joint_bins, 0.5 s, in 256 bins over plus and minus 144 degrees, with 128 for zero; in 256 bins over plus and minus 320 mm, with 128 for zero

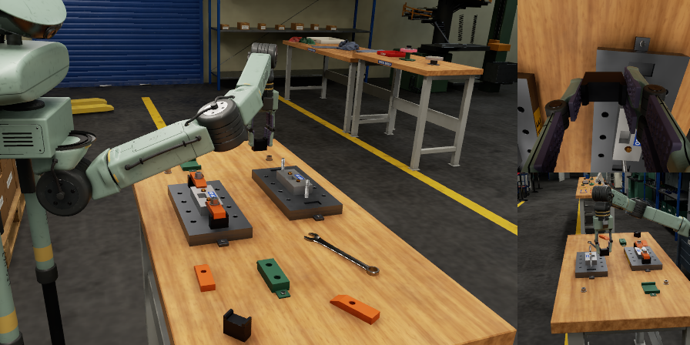R joints 2 110 -78 70 -74 108 -33, 697 334 131, -2 0 -100, 96 26 -2, 41. Torso joints 594. Base. Camera 498 -1016 540, 14 93 -35, 99 -13 3

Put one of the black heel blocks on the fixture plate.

125 124 124 121 124 124 125 68 128 128 128 128
